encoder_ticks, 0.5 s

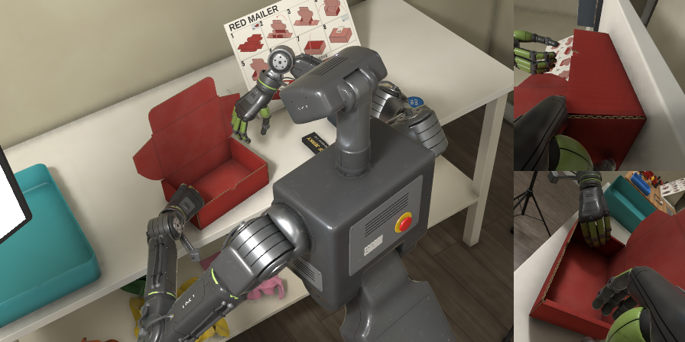R joints 55 33 -41 85 82 -84 -44, 523 -138 132, 2 0 -100, 18 98 0, 35, tips 16 22 124, 21 71 125, 4 72 125, -13 72 121, -27 74 109. L joints 23 40 -39 103 64 -32 -71, 525 118 33, 71 -12 -69, -3 98 -20, 16, tips 15 -31 125, 21 -62 125, 4 -63 125, -13 -63 121, -27 -65 109. Torso joints 415. Base. Camera -654 700 1391, 59 -41 -69, -64 -76 -9
2674,2423,1580,3018,2983,1090,1553,35,16,22,124,21,71,125,4,72,125,-13,72,121,-27,74,109,2309,2504,1601,3217,2775,1681,1236,16,15,-31,125,21,-62,125,4,-63,125,-13,-63,121,-27,-65,109,415,0,0,2048

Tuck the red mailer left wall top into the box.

2663,2492,1617,3113,2956,1097,1735,35,15,21,124,21,71,125,5,71,125,-13,73,122,-27,74,109,2307,2504,1598,3209,2778,1687,1225,16,15,-32,124,21,-61,125,4,-62,125,-13,-62,121,-27,-64,109,415,0,0,2048
